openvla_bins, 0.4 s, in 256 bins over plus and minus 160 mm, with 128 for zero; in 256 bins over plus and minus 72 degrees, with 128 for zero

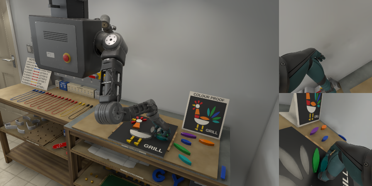R 140 276 1179, -8 92 38, 93 21 -31, 40, tips 15 10 125, 15 86 125, 7 44 63, -10 42 56. L -203 -357 1484, -7 92 38, -41 33 -85, 96, tips 15 12 123, 21 -106 124, 4 -106 125, -13 -107 122. Base. Camera 737, 7 -92 -38

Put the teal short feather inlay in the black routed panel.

128 129 128 128 129 128 115 128 114 129 127 142 129 128 128 128 128 128 128 128 128 128 128 128 128 255 128 128 128 128 128 128 128 128 128 128 128 128 128 128 128
